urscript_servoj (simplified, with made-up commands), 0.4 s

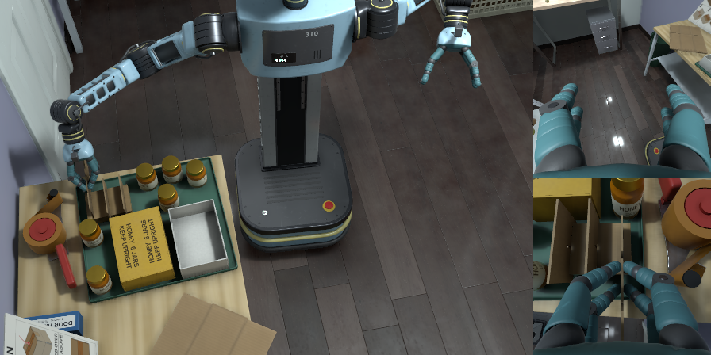R joints -30 45 58 88 -105 81 -137, 329 -638 841, 55 8 -83, 14 -99 0, 0, tips 19 -8 132, 19 8 132, -19 8 132, -19 -8 132. L joints 103 134 -60 144 -63 65 -91, 329 367 1146, 80 -18 -57, -25 -97 -4, 112, tips 19 66 131, 19 -66 131, -19 -66 131, -19 66 131. Torso joints 645. Base. Camera 1488 -185 2547, -55 3 -84, 10 99 -3
right: servoj([-0.5250, 0.7784, 1.0188, 1.5392, -1.8345, 1.4102, -2.3991])
right: rq_move(255)
right: set_thumb([0.019, -0.008, 0.132])
right: set_index([0.019, 0.008, 0.132])
right: set_middle([-0.019, 0.008, 0.132])
right: set_ring([-0.019, -0.008, 0.132])
left: servoj([1.7946, 2.3430, -1.0390, 2.5085, -1.0980, 1.1299, -1.5918])
left: rq_move(0)
left: set_thumb([0.019, 0.066, 0.131])
left: set_index([0.019, -0.066, 0.131])
left: set_middle([-0.019, -0.066, 0.131])
left: set_ring([-0.019, 0.066, 0.131])
set_torso([0.645])
set_base([0.000, 0.000, 0.0000])

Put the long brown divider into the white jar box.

right: servoj([-0.5330, 0.7985, 1.0508, 1.5583, -1.8238, 1.4446, -2.3733])
right: set_thumb([0.019, 0.002, 0.126])
right: set_index([0.019, -0.009, 0.123])
right: set_middle([-0.019, -0.009, 0.122])
right: set_ring([-0.019, 0.009, 0.122])
set_base([0.000, 0.000, 0.0006])
